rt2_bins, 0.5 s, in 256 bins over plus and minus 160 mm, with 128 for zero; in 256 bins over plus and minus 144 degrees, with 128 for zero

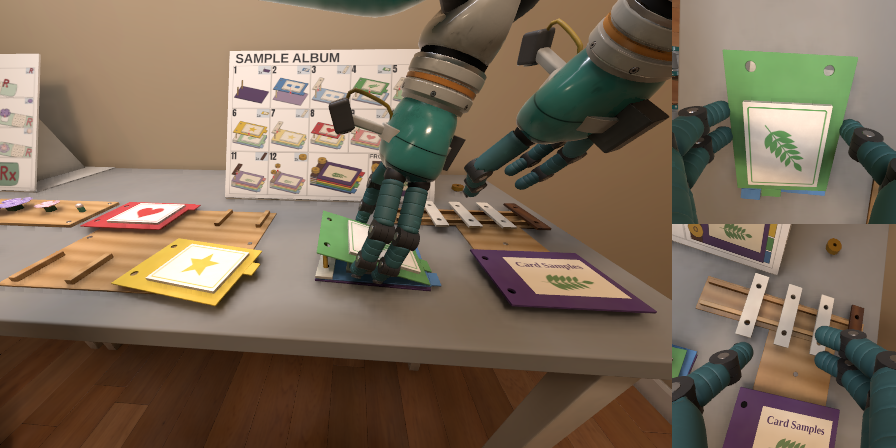R 464 -226 93, 59 -7 -80, 16 -96 21, 50, tips 0 -34 146, 12 33 147, -12 33 147. L 420 -53 40, 5 30 -95, 100 -8 3, 87, tips 0 54 146, 12 -50 147, -12 -50 147. Base. Head -3 30. Camera 198 -5 188, 87 -4 -50, -5 -100 0

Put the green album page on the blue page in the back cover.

0 128 128 128 128 128 128 155 128 128 128 128 128 128 128 128 128 127 128 133 126 129 127 109 128 127 128 128 129 128 128 128 128 128 128 128 128 128
